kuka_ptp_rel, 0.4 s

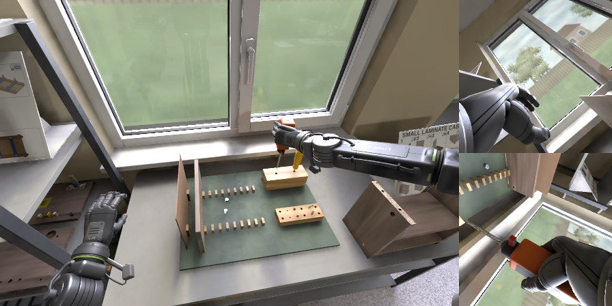R joints 88 63 -109 101 -7 -20 20, 650 -287 1065, 88 -33 -35, 34 94 -4, 28, tips 13 16 106, 22 66 109, 4 48 100, -10 47 98, -28 70 93. L joints -22 31 -6 134 -36 -24 60, 461 219 1025, 82 -7 -57, -57 5 -82, 40, tips 13 -12 104, 18 -66 105, 3 -65 105, -11 -66 102, -23 -68 91. Torso joints 797. Base. Head -9 42. Camera 136 -14 1474, 73 -12 -67, -16 -99 0

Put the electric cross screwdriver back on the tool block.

R: PTP_REL {A1 -17.28, A2 -6.50, A3 17.62, A4 -17.05, A5 -14.03, A6 10.98, A7 5.15}
R: GRIP(13.6)
L: PTP_REL {A1 -0.11, A2 -0.03, A3 0.07, A4 0.05, A5 -0.05, A6 0.07, A7 0.03}
